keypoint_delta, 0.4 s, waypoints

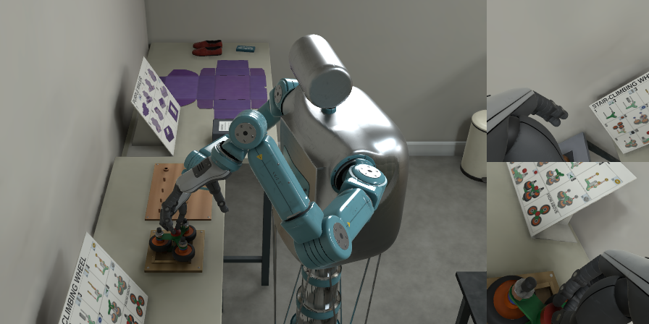R -211 1337 1536, -1 100 -1, -80 -1 -60, 3, tips 15 39 124, 24 57 126, 6 57 125. L -93 844 1016, 0 100 0, 96 0 29, 96, tips 15 12 123, 21 -106 124, 4 -106 125. Base. Camera 1437, 0 58 82, 100 0 0

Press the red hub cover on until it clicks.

R499492501506500504499501498t500495501i500499500m500500500 L497500500501501500501501500 B500500500
